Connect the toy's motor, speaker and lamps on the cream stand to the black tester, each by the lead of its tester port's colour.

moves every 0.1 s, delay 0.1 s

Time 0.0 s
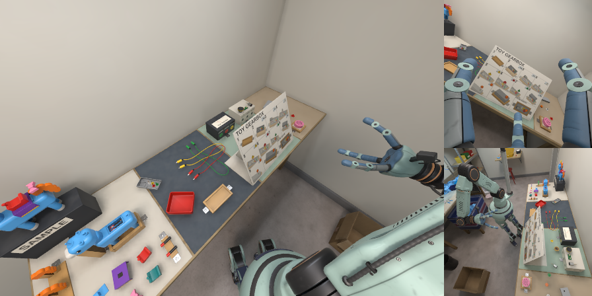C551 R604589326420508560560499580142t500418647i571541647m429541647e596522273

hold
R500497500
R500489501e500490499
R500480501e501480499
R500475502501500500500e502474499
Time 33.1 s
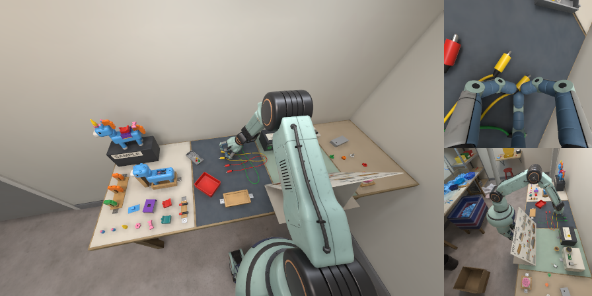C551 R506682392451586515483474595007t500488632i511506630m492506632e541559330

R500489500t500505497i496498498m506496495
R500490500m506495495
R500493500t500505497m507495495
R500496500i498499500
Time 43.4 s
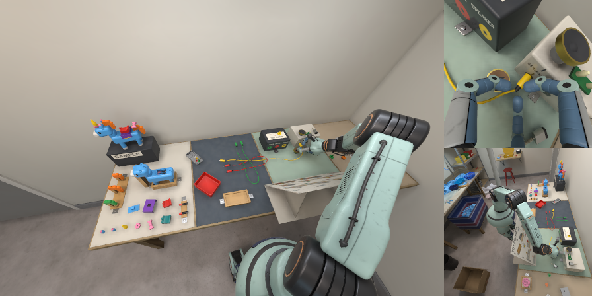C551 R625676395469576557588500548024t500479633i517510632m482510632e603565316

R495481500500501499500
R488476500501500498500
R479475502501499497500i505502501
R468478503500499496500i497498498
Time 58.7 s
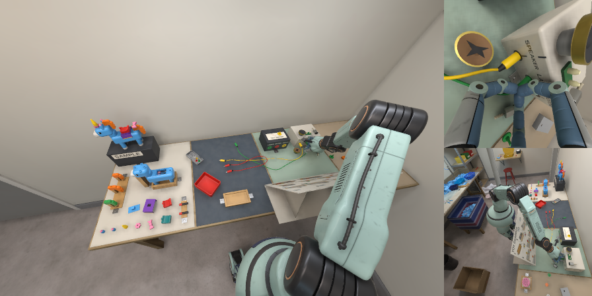C551 R637677398504580560572456554001t500492634i506504629m492507634e598560318

Rt500509494i497498498m511491491
Rt500508495i499498499m509492493
Rt500508494i498497497m510491491
Ri497497497
Rt500503495i500499499m506493493
Rt500494499i507503502m497498497
Rt500487499i511505503m491502498
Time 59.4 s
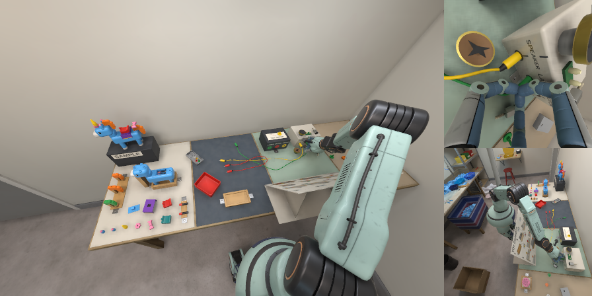C551 R637677398505580560572456553002t500492633i507505629m492508634e598560318

Rt500487500i511506504m489503499
Rt500489500i511506504
Rm496502501
Rt500499500i507504502
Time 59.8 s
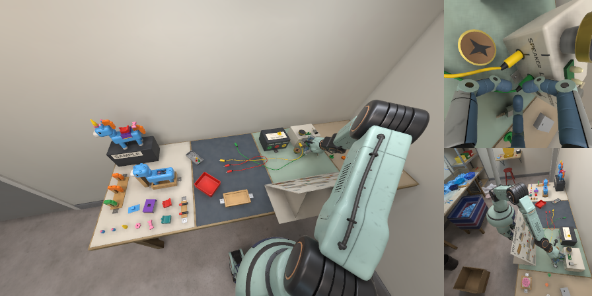C551 R637677398504580560572456553024t500478633i515509632m482510632e598560318

Rt500502500i507504502
hold
Ri508505503
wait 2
R499496502
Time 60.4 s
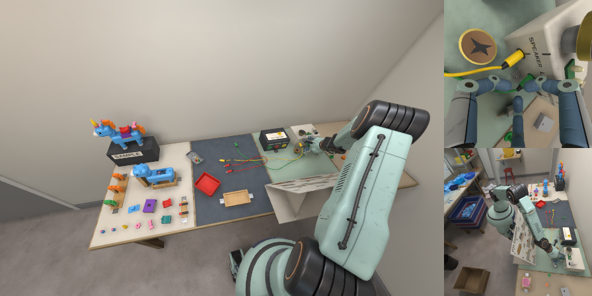C551 R637677397504580560572456553024t500480633i516509631m482510633e598560318

R499493501i508505504
R498488500
R496483499500499499500
R489479496500497499500i507504503
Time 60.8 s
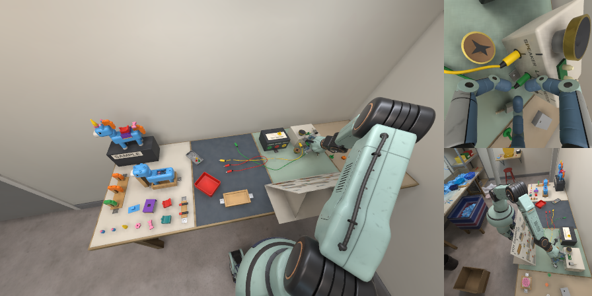C551 R636672397505580560572456554026t500480633i519511633m482510633e597556316

R482476493499495499500
R473477490498492499500i497498499
R464480488498489499500i494497498
R456486486497487500500i494496498
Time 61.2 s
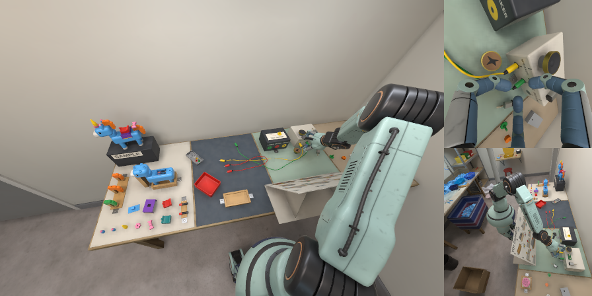C551 R625663393499581559564455562028t500480633i521513634m482511633e590545313

R451491485496485501500i497498498
R447496484495483501500
R447499483495482501500
R445500483496481501500
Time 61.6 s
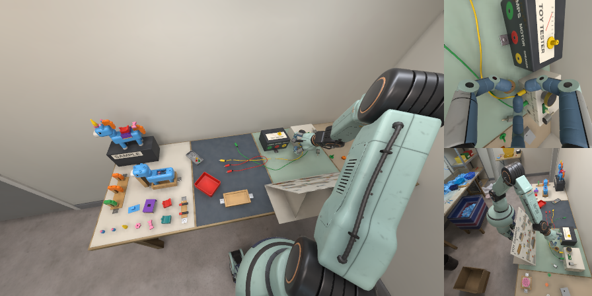C551 R602660386485584552547460578025t500480633i518510633m482511633e582537310

R445500483496481501500
R445500483496481502500
R446500484497480502500
R447500484497480501500
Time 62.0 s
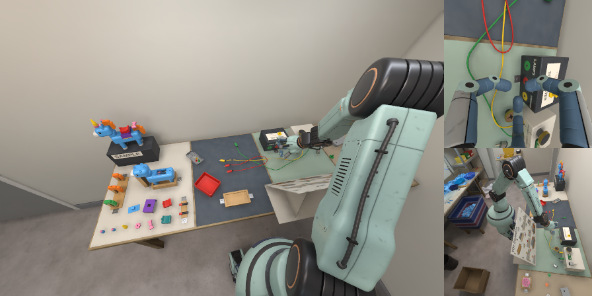C551 R578660378471586541524465591025t500480633i518510632m482511633e574533310

R445500483497479501500
R445500483497479501500
R446500484498479501500
R447500484499478502500
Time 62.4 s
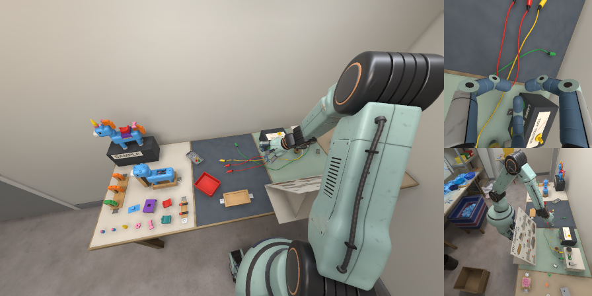C551 R553660370460588527494468595025t500480633i518510632m482511633e564531310

R447502484499477502500
R449507485498477501500
R451512486498478501500
R454517488498479502500
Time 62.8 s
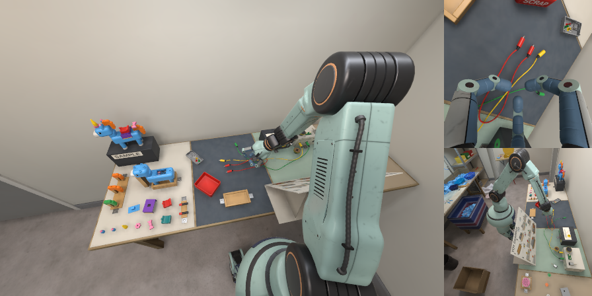C551 R530663363452587510463470588025t500480633i518510632m482511633e554533314

R461521490497481502500
R469524492497485501500
R477525494497489501500
R485521497498493501500
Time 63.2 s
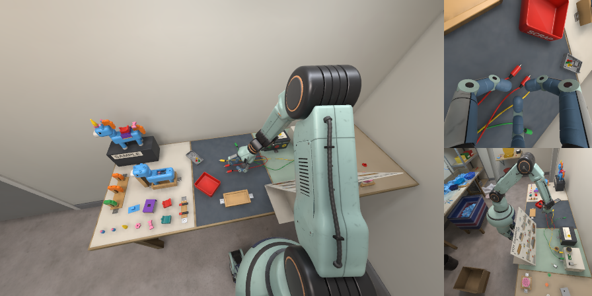C551 R516674359450587494444473578025t500480633i518510632m482511633e547543321

R492516499499496501500
R496510499499498500500
R499506499
R500503500
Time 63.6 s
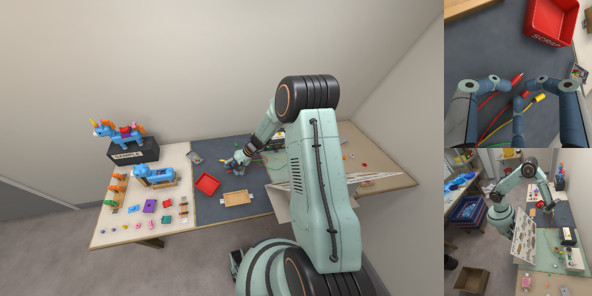C551 R514679358451586491440474576025t500480633i518510632m482511633e545547324

hold
hold
hold
R500502500
R500505500
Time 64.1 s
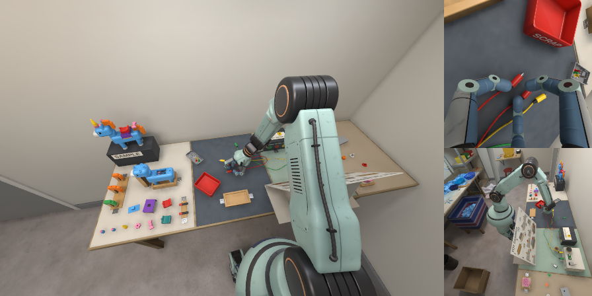C551 R514679359451586491441474576025t500480633i518510632m482511633e545548325

R500508500
R500509500500501501500
R500510500
R500510500500500500500
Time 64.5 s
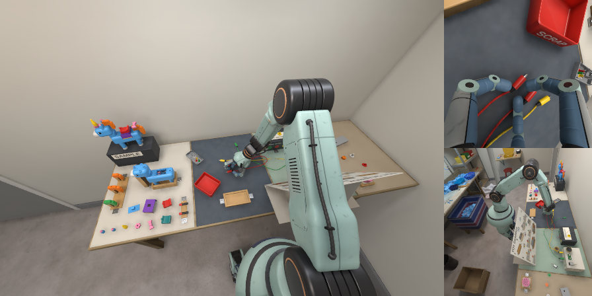C551 R514683358450586491441474577025t500480633i518510632m482511633e546551327

R500508500
R499507500t500504500i496498500m504497500
R499507500
Rt500504501i496498500
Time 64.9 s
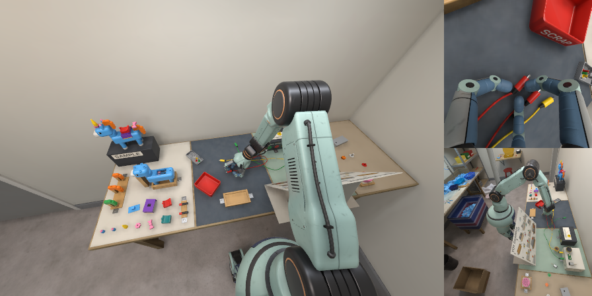C551 R514684359451587491441474577021t500482632i516509633m484512633e545551328

Rt500504501i496497500m498498500
Ri500499500
Rt500504500
Rt500504500i501501501
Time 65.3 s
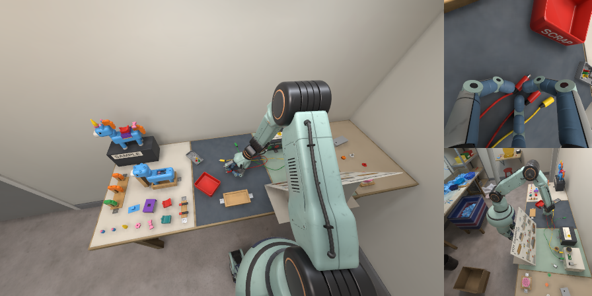C551 R514684359450586491441474577017t500486632i515508632m485511632e545551327

Rt500504500
Rt500504500
Rt500501499i498499500m500497500
Rt500503498i496497498m503495498
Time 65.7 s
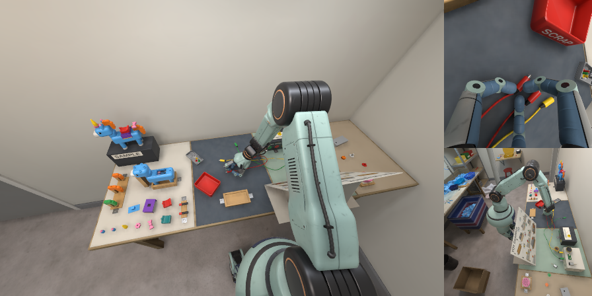C551 R514684359450586491441474576016t500489633i515509631m485512632e545552327

R498500500
R498495500
R498490500i497499499m502497499
R500487500t500502499i497499499m503498499
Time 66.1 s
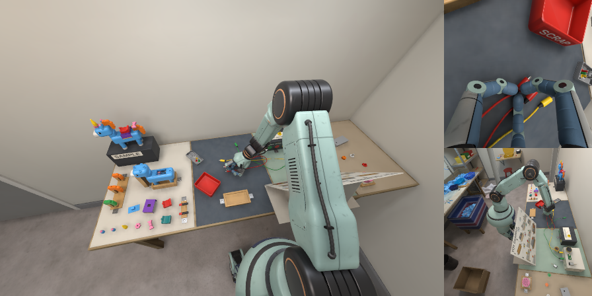C551 R513682359450586491441474577008t500491631i511506630m487508630e545550326

R500489500
R500491500i499499501m502499500
R500494500
R500497499t500502499m502498499
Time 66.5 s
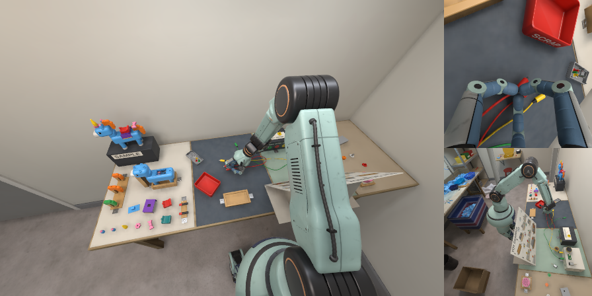C551 R513678359450586491441474577006t500492631i509505630m488508631e546547324

Ri499499500
R500499500m502498499
Rt500502500
Rm503498499
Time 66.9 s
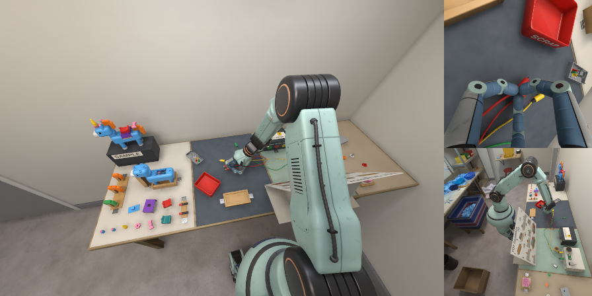C551 R513678359450586491441474577005t500492631i509505630m488508631e546546324

R501500500
R504497501500503501500t500503499i499500499m503497498
R509493502500507501500m503497498
R516487504501513502500
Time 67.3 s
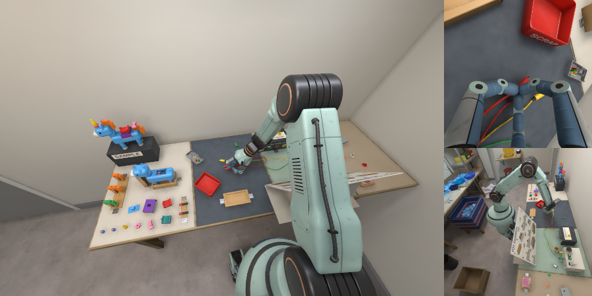C551 R515676359449586493445473579005t500493632i508505630m488508632e547545323

R523481505502518503500i498499500m504497498
R531474507503524503500
R537470508504528503500
R542470509504530503500
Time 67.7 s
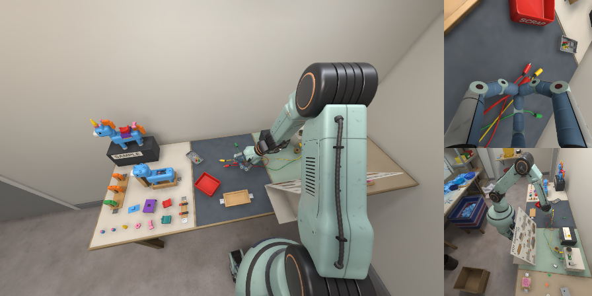C551 R528665363446583515476468592003t500493632i507505630m489508632e555535315

R544473511504531503500t500504498i498499499m504496498
R546479512504531502500
R548485512504530501500t500505497i497498498m505496497
R549492513503529501500t500506496i496497497m506495495
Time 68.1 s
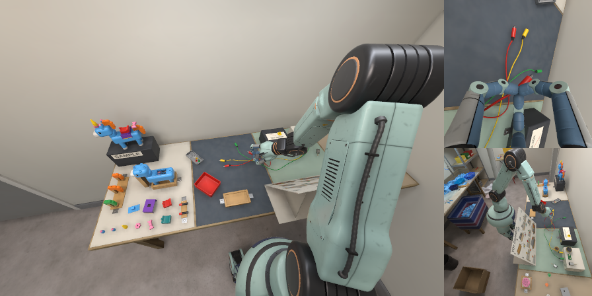C551 R549656368457579543521462590002t500493633i507505630m490507632e563527306

R549499514502528501500t500507496i495497497m507494495
R550507514501528501500t500507495i494496496m508494494
R548513514501526500500t500508494i493495495m509493493
R544518514500524500500
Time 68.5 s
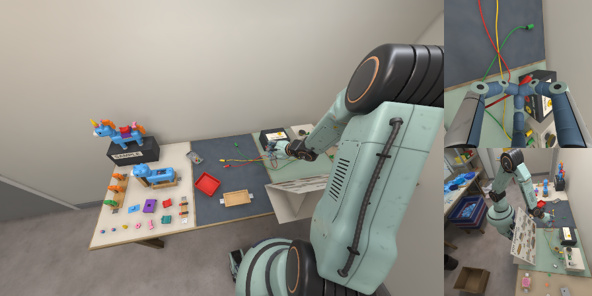C551 R570658375477577559555461574002t500493633i507505631m490508632e569529307

R541525512499523500500
R533529511498520500500
R525530511498515500500
R516526511499510500500
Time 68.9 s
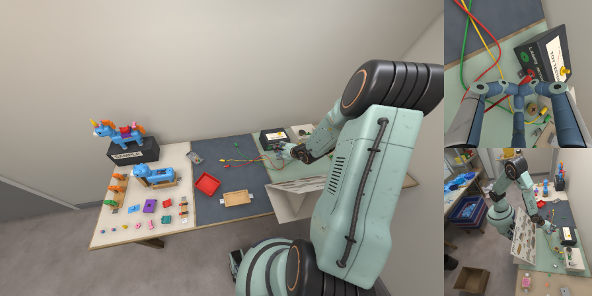C551 R586669380493579561575463555002t500493633i506505631m490508632e574538314

R509521510499505500500
R504516508t500507495i495496496m507494494
R500510506t500506496i496497497m506495495
R499506504
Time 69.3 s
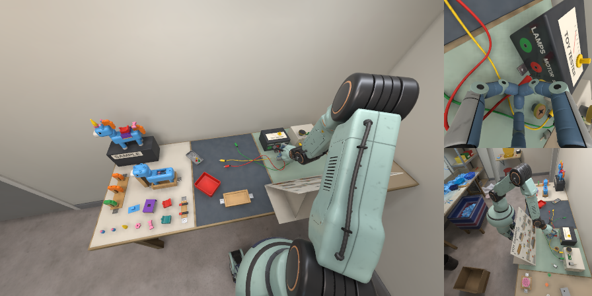C551 R589676383496579561577464552002t500493633i506505631m490508632e576545319

R499503502
hold
R500500501
hold
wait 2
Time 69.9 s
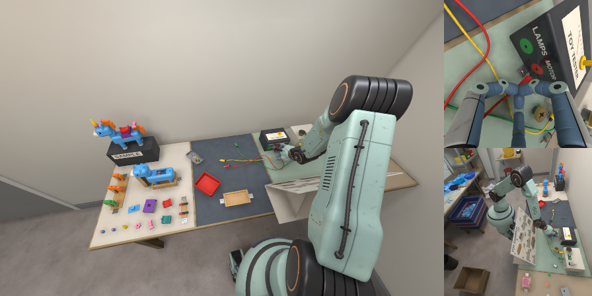C551 R588677384496579561577464552002t500493633i506505631m490508632e576546320

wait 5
R499500502
R498500505500501500500
R498500506499502500500
R498500506
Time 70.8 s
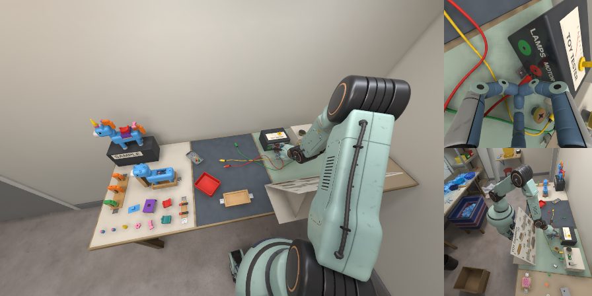C551 R588677386497580560578464551002t500493633i506505631m490508632e575546320

R499500505
R499500505
R499500506
R499500506
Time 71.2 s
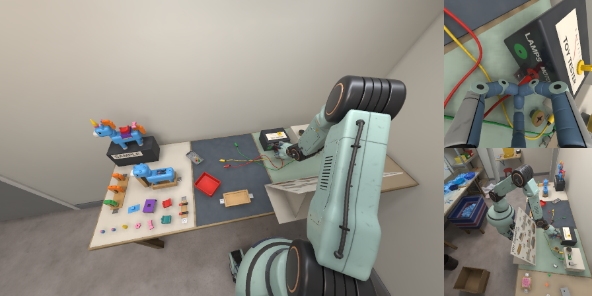C551 R587677388497580560578464551002t500493633i506505630m490507632e574546321

R500500500t500507495i495496496m508494494
Rt500508495i494496496
hold
hold
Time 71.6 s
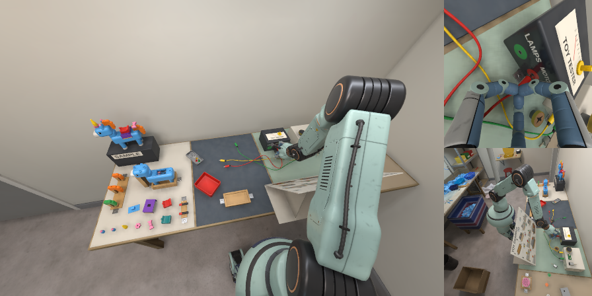C551 R587677387497580560578464551002t500493633i506505631m490507632e574546321

hold
hold
Rt500506496i496496497m507494495
R501500498499501500500
R501499497498502500500
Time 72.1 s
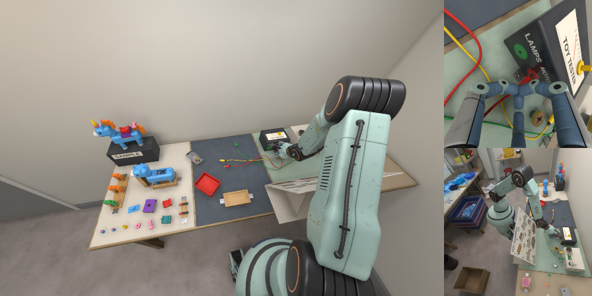C551 R588677387498580560578464551002t500493633i506505631m490507633e574546320

R500499500498501500500
R499500504
R499500506
R499500505
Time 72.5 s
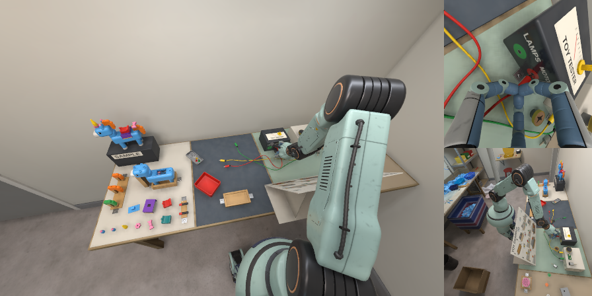C551 R587677388498581558579466551002t500493634i506505631m490507633e573546321

R500500500t500508495i494496496m508494494
Rt500509494i494496495m509494493
hold
hold
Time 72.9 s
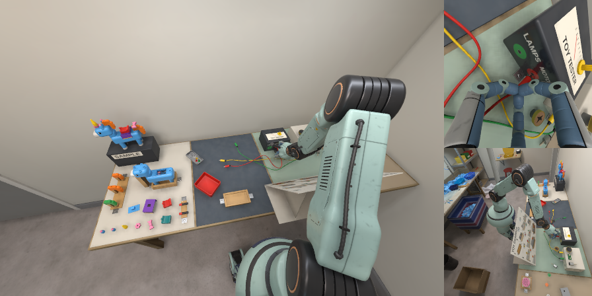C551 R588677387498581558579465551002t500494634i506505631m490507633e574546320

Ri494495495
hold
Rt500508495i495496496m508494494
Rt500508494i494495495
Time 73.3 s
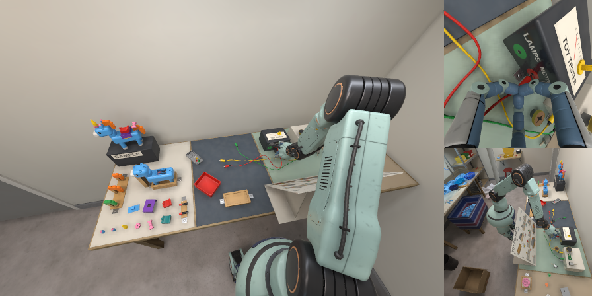C551 R587677387498581558579465551002t500494634i506505631m490507633e574546321

Rm509493493
Rt500509493i493495494m510493492
Rt500507495i495496497m507494495
Ri495496496m508494494
R500500499t500508494i494495495m509493493
R500499497t500509493i493494494m510493492
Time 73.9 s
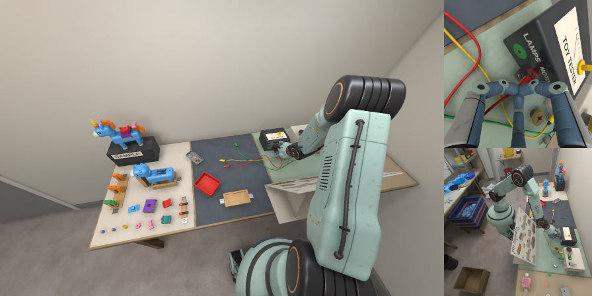C551 R587677387498581558579465551002t500494634i506505631m490507633e574546320

R500500500t500507495i495496496m507494494
R499500504m507494495
R499500505
R499499506m508494494
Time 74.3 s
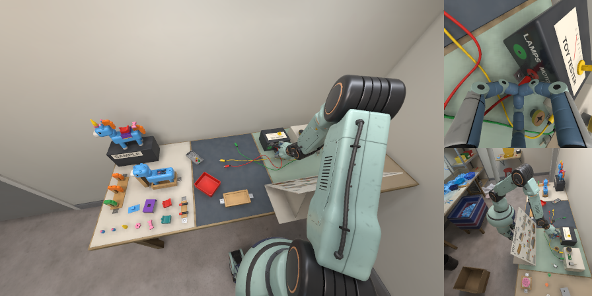C551 R587677388498581558579465551002t500494634i506505631m490507633e573546321

R499500506t500508494i494495495m509494493
R500501500500500500500t500510493i493495494m511493492
hold
hold
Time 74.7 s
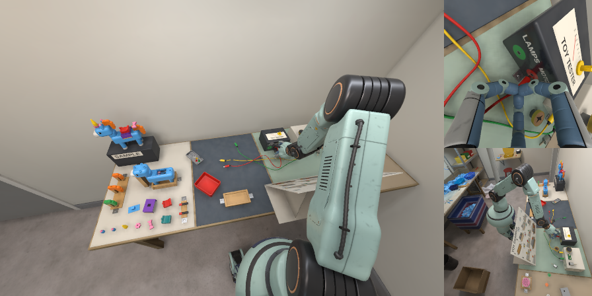C551 R587677388498581558579466551002t500494634i506505631m490507633e573546320

hold
R500500501
hold
hold
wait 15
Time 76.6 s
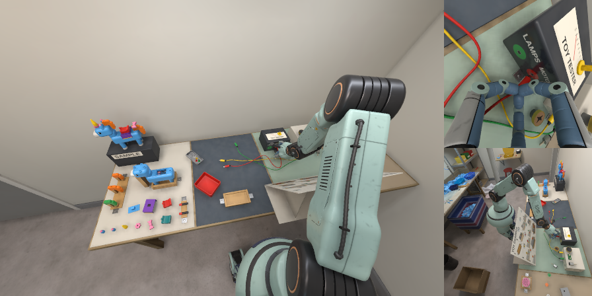C551 R587677388498581558579466551001t500494634i506505631m490507633e573546321

hold
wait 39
R500500500
R500500498501500500500
R500500497504498500500t500508494i495495495m509493493
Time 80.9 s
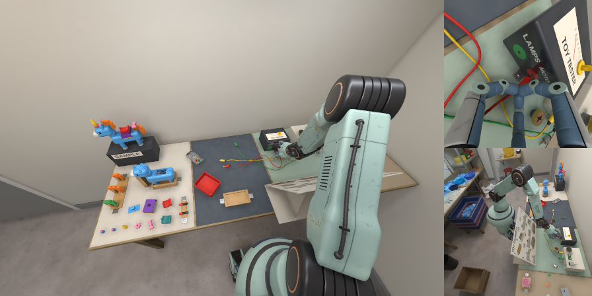C551 R587677387498581559579465551001t500494634i506505631m490508633e573546320

R500500498508496501500t500507495i496496497m507494495
R501500500509495502500
R500501502
R499500504
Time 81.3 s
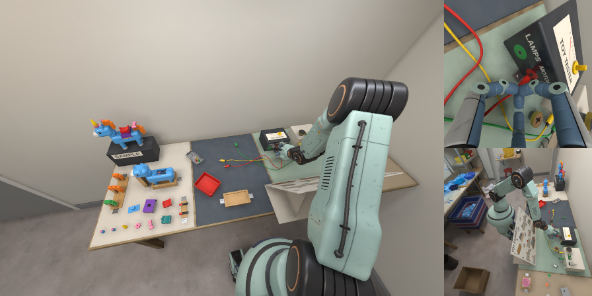C551 R587677387493575566577462551001t500494634i506505631m490507633e576548321

R499499506501500500500i495495496m508494494
R500500500500500500500t500509494i494495495m509493493
R500501499500500500500t500509493i493494494m510493492
hold
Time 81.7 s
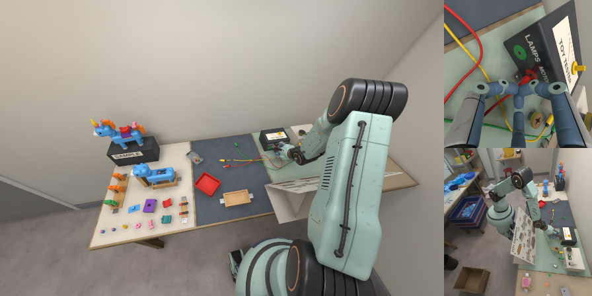C551 R587677387493575566577462551001t500494634i506505631m490507633e577548321

Rt500509493
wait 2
R500500501t500508494i495495496m508493494
Rt500507495i496496497m507494495
Rt500508494i495496496m508494494
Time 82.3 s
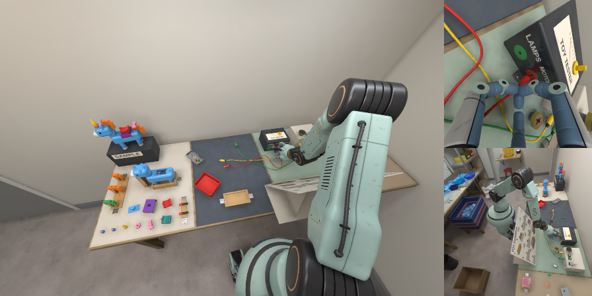C551 R587677387493575566577462551001t500493634i506505631m490507633e577548321

Ri495495495
Rt500509494i494495495m509493493
Rt500510493i493494494m510492492
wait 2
R501499499502501500500
R502499498503502500500
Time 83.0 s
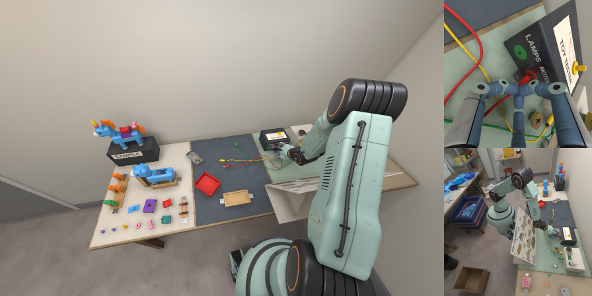C551 R587677387493574566577461551001t500494634i505505631m490507633e577548321

Rt500509494i494495495m509493493
Rt500508494i496496496m507494494
hold
hold
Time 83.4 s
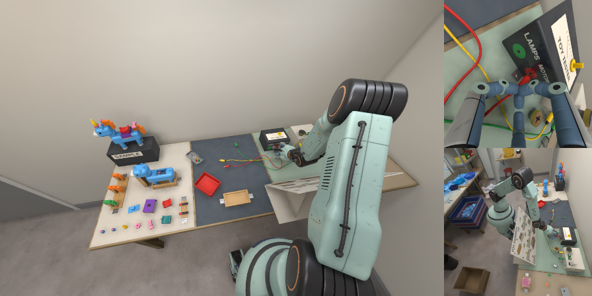C551 R588676387495573568578460549001t500494634i505505631m490508633e577548321

hold
hold
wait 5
R500500501
R500500502
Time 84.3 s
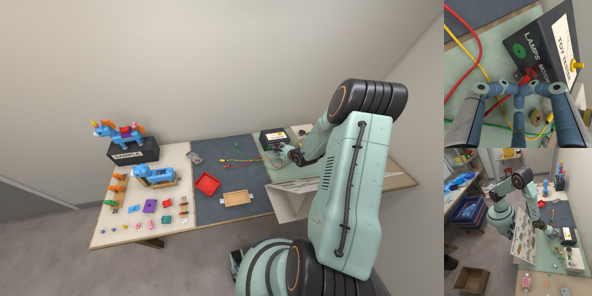C551 R588676387495573568578460549001t500494634i506505631m490508633e577548321

R499500504
R499500505
R499500506i495495496m508493494
R500500500t500509494i493494495m510493493
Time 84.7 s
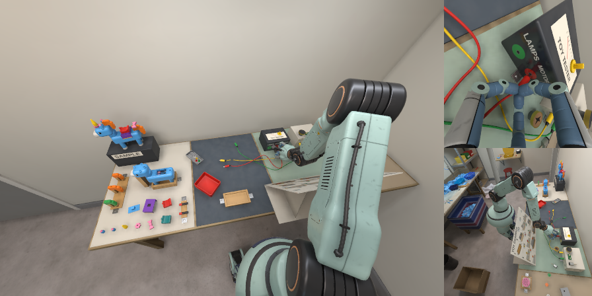C551 R587676388495573568578461549002t500493634i505505631m490507633e577548322

Rt500510493
hold
hold
hold
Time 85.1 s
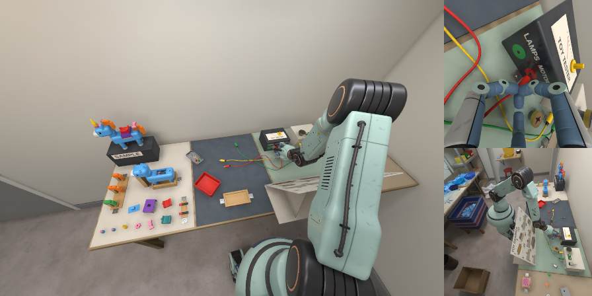C551 R588676387495573568578460549001t500494634i505505631m490507633e577548321

hold
Ri493494494m510492492
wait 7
R500500500
hold
R500499500t500509493i495495495m509493493
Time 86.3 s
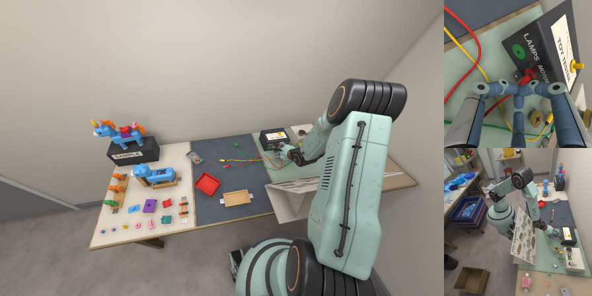C551 R588676387495573568578460549001t500493634i505505631m490507633e577548321

Rt500508494i496495496m508494494
R499500502
R499500504
R499500506
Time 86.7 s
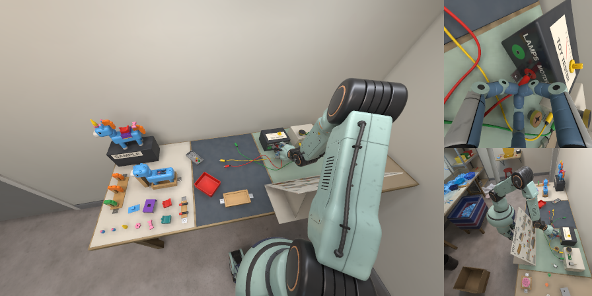C551 R587676387495573568578460549001t500493634i505505631m490507633e576548321

R499500507t500509493i495495495m509493493
R500500500t500510493i493494494m511493492
hold
hold
